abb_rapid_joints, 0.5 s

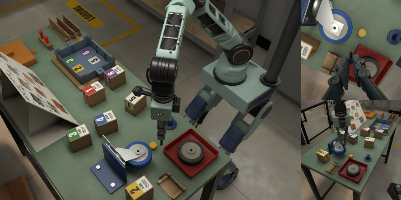R joints 28 40 70 81 -36 85 -93, 535 131 178, -1 1 -100, -73 -69 0, 10. Torso joints 272. Base. Camera 943 583 1025, -41 -52 -75, -79 61 1
MoveAbsJ [27.8,40.1,69.6,80.7,-36.5,84.6,-93.1], vmax, fine, tool0;
g_MoveTo 10.5;
Set_torso [272.0];
Set_base [0.0,0.0,0.0];

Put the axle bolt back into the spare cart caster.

MoveAbsJ [21.2,46.7,62.9,64.8,-40.1,89.7,-95.0], vmax, fine, tool0;
g_MoveTo 0.0;
Set_base [-0.1,0.1,0.0];
